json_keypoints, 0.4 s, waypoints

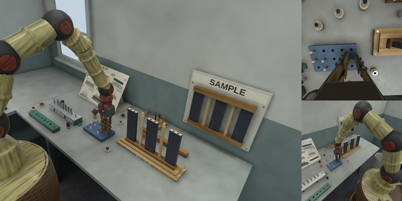R 566 -75 49, 0 0 -100, -20 -98 0, 23. Base. Camera -219 -688 812, 80 35 -48, 44 -89 9
{"arm": {"points": [565.6, -75.2, 169.2, 570.0, -54.1, 49.3, 561.4, -95.8, 49.2]}, "base": [0.0, 0.0, 0.000]}

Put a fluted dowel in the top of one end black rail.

{"arm": {"points": [566.0, -76.1, 169.2, 568.4, -61.9, 49.3, 563.1, -88.0, 49.1]}, "base": [0.4, 0.0, 0.000]}
